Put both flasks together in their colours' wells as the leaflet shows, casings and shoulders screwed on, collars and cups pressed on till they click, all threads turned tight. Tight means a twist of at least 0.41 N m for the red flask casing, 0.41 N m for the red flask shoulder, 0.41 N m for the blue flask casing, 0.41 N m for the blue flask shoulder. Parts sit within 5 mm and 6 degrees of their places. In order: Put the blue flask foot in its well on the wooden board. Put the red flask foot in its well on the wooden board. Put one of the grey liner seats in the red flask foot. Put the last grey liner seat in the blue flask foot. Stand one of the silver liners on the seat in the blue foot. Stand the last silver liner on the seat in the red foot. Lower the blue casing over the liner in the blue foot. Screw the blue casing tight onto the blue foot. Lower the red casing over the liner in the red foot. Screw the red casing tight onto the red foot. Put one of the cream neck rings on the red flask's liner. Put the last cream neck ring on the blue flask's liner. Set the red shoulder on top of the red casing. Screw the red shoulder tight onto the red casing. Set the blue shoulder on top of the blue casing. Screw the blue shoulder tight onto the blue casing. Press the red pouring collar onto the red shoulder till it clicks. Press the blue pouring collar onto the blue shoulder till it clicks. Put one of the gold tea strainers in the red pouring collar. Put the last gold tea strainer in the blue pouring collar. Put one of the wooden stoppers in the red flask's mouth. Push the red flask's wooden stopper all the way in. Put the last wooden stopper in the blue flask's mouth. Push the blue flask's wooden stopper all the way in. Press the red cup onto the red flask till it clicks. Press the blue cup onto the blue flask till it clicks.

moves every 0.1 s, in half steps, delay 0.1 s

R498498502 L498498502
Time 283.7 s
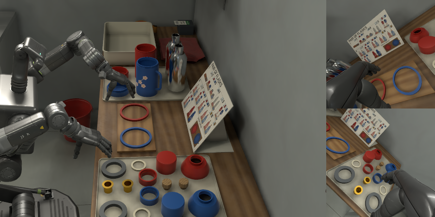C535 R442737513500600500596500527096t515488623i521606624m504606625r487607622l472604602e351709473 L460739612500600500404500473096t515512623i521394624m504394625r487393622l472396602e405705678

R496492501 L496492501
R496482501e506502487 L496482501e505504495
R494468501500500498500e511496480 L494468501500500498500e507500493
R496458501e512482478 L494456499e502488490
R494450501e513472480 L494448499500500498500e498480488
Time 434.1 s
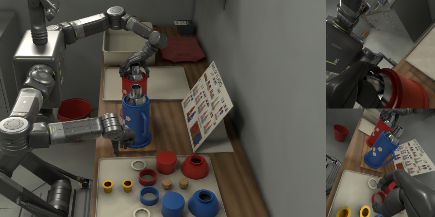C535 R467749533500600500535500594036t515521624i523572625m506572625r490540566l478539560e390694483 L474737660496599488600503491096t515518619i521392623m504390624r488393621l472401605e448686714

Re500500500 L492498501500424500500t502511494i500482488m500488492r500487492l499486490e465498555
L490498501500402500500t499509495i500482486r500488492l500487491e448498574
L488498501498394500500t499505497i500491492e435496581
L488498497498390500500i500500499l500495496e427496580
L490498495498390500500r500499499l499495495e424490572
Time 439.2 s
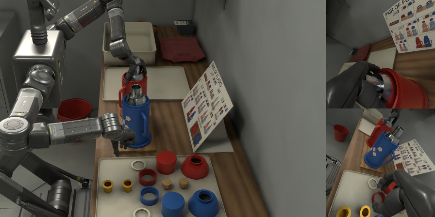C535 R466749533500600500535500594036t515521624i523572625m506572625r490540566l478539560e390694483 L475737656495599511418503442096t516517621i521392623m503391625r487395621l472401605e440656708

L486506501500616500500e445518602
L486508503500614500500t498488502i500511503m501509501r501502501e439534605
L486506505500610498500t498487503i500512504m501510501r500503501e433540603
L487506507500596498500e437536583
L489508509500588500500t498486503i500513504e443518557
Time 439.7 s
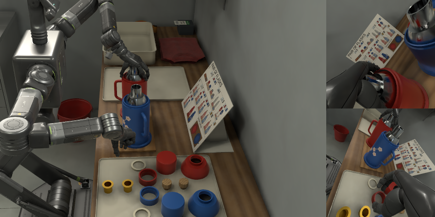C535 R466749533500600500535500594036t515521624i523572625m506572625r490540566l478539560e390694483 L473737655506599511404503528096t516516621i521392623m504391624r487394622l472401605e427661729

L493508509500578500500t498483504i499513504e455506538
L495508510498568500500e468504525
L497508512498560500500t498481504i499514504m500511502e482524525
L499508512498556500500e493554532
L501508512500560502500e503582536
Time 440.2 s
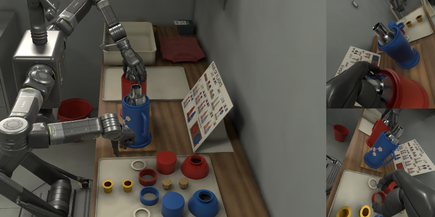C535 R466749533500600500535500594036t515521624i523572625m506572625r490540566l478539560e390694483 L471737656512599505443503582096t515517621i521393624m504392625r487395622l472401605e417664739

L501508512500564502500e512590527
L501508512498568500500e517590517
L501508512498578500500e530590503
L503508514500594502500e548576484
L505508516500606502500e561550463
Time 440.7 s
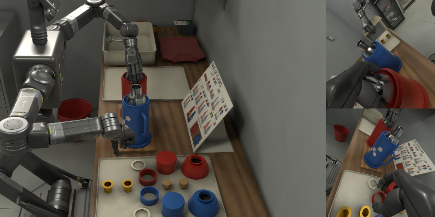C535 R466749533500600500535500594036t515521624i523572625m506572625r490540566l478539560e390694483 L471737658513599497506503600096t516516621i521393624m503392625r487396622l472401605e423688743

L509508515498614502500e571528448
L509508511498612502500e576512432
L511508509500614502500e577508422
L511508507500604502500e569498420
L509508507500582502500t496480504i500513504m502510501e550496436
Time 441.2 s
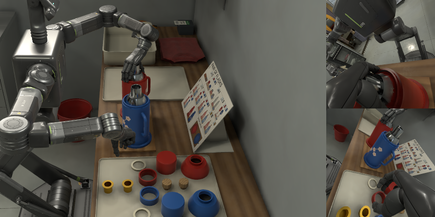C535 R466749533500600500535500594036t515521624i523572625m506572625r490540566l478539560e390694483 L472738660504599488586503550096t517517621i520394624m503393625r487396622l472401605e441691726

L506508504500556502500
L504508504500528502500t494480504r501501500
hold
hold
hold
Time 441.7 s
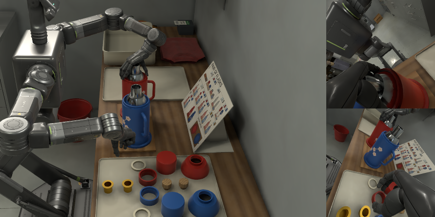C535 R466749533500600500535500594036t515521624i523572625m506572625r490540566l478539560e390693483 L473737660500599487598503520096t517517621i521394624m504393625r487396622l472401605e445690721

hold
L502512502500508502500t495476504i500515504m502511501r501503500
L504516500500518502500t495472504i500517504m502512501
L504520500500528502500t495471504i500518505
L506522501500534502500t499471504m500512501r500504501
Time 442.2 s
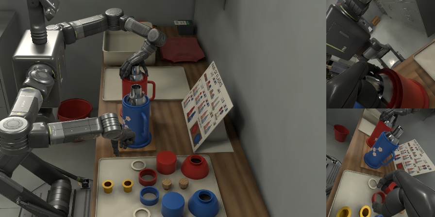C535 R466749533500600500535500594036t515521624i523572625m506572625r490540566l478539560e390693483 L473738660499599487599503513096t516516621i521393624m504393625r488396621l472401605e446690720

L506524501502536502500r500505501e517492469
L506526501502538502500e517480465
L504526500502540504500e517480463
L504528502500540504500e517488465
L506528503500538504500e513496471
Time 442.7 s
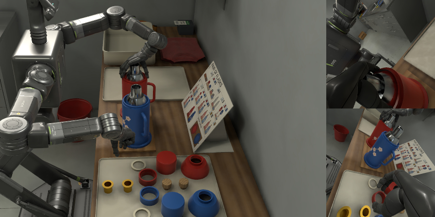C535 R466749533500600500535500594036t515521624i523572625m506572625r490540566l478539560e390693483 L474738659497599489598501483096t522515622i520392623m502392625r487397621l472401605e449685713

L504526502501538506500e515502469
L504526502501540506500e515500467
L504528500502540504500e513492467
L504528500501540506500e513494467
L504528500503538506500
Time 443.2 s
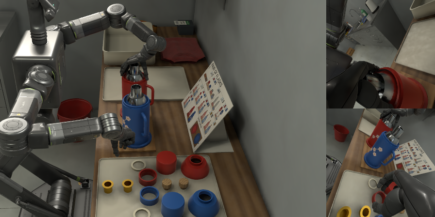C535 R466749533500600500535500594036t515521624i523572625m506572625r490540566l478539560e390694483 L474738659493599490587501450096t523514622i520391623m502391624r486396621l472401605e451680706

L504528502501532506500
L502528502501524506500
L502528502501516506500
hold
hold
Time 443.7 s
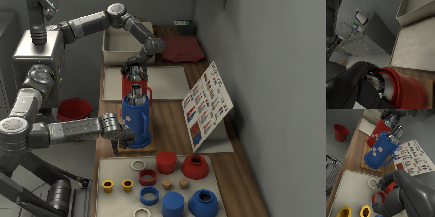C535 R466749533500600500535500594036t515521624i523572625m506572625r490540566l478539560e390693483 L475738659492599491578501437096t523514622i519391623m501391624r486396621l472401605e452679704

R514518519500516500500t500497500i500503500m500503500 L502512502t495480504i501515505m502510502r501504501e503494486
R525540536500534500500t500492500i500508500m500509500 L502500502t498493502i500505502m501503501r500501500e501484484
R532560551500550500500t500486500i500513500m500514500 L500500502t500501500i500499500m500499500r500499500e501486486
R535566555500558500500t500483500i500516500m500517500 L500500502i500498499m499499499r500498500l500499499e503496490
R533566559500558498500t500482500i500517500m500517500 Lt500501500i500497498m500498498r500497500l500498499e503502494
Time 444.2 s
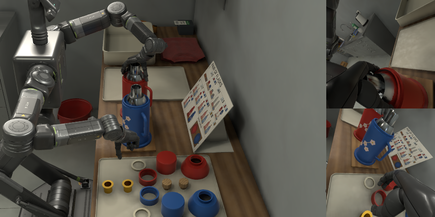C535 R471758540500600500558500581056t515511624i523582626m506583625r490540566l478539560e392695483 L475737659491599492577502437096t523517621i520391623m502391625r486395621l472401605e451677703

R531564559500556498500i500512500 L498500502502502502500i500496498m500497498r500497500l500497498
R531562557500554498500 L498494502t499503498i500492495m500494496r500494497l499493496
R533564557500556496500 L498474504502498500500t495510494i501485490m501490493r501489494l499486490e494476496
R535564557500558496500 L497452510502490500500t493512491i501483487m502487489r501485490l499481486e486454497
R526556546500546496500 L490440527502470500500t493510493i501489491m502490492r501490493e474452522
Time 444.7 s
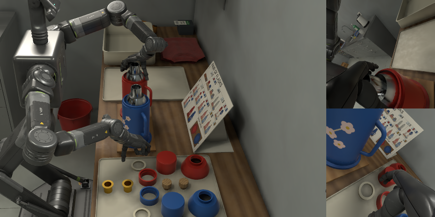C535 R481778556501600501592499538086t515496624i524597626m506597625r490540566l478539560e411710487 L475732660490599493578504438096t519526616i520378615m502379616r487383615l472390598e450672702

R516546529500528498500 L480442548502448500500t496504496i501499498m502496497r501493495e466466551
R507528515500514498500 L475454562502434498500m501501501l499496496e456478572
L472466566502426498500e449486580
L472474566502426500500e445490578
L474474564504426500500e439494577
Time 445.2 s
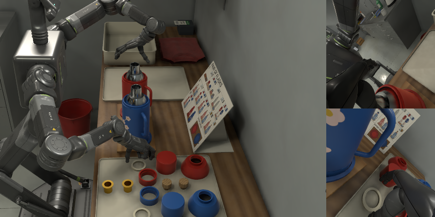C535 R483784560502600501597498525086t515496624i524597626m506597625r490540566l478539560e416716490 L469721674496599491600503492096t515530612i521377613m504376614r488376610l471381590e438666720

L474476564504426500500e431496576
L474476566504424498500e423498576
L474476564502426498500e420504571
L472476564502426500500e418516569
L472476564502426502500e416530567
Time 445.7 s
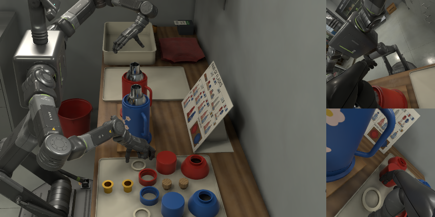C535 R483784560502600501597498525086t515496624i524597626m506597625r490540566l478539560e416716490 L463715691502600493583502556096t515530612i521377613m504377614r488376610l471381590e418667739

L474476564504426502500
L476476564504426504500
L477474562502426504500
L477476562502426504500
L476476564502424504500
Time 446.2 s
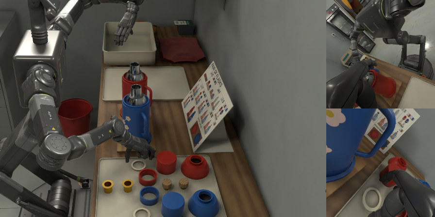C535 R483784560502600501597498525086t515496624i524597626m506597625r490540566l478539560e416716490 L457709708503600497529502596096t515530612i521377613m504377614r488376610l471381590e395676753

L477476562502426504500
L477476560504426504500
L477476560504428504500
L479478556502432502500
L484490543502448502500
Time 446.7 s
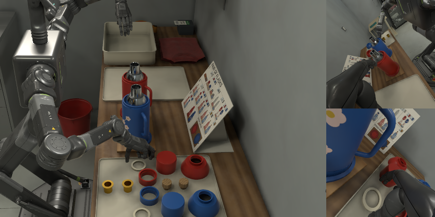C535 R483784560502600501597498525086t515496624i524597626m506597625r490540566l478539560e416716490 L451703724501600499465501594096t515530612i521377613m504377614r488376610l471381590e378690757

L490504527502466502500
L497508512502484502500
hold
hold
L502498498500500500500
hold
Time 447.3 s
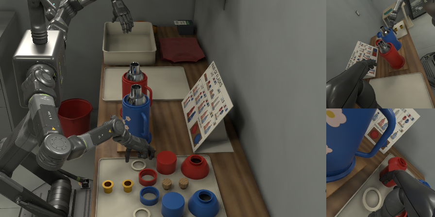C535 R483784560502600501597498525086t515496624i524597626m506597625r490540566l478539560e416716490 L450704728500600500450500587096t515530612i521377613m504377614r488376610l471381590e375694758

hold
R500500498 L500500498
L500498496
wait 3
R500510498t500504500i500497500m500497500
R500520498t500505501i500499500
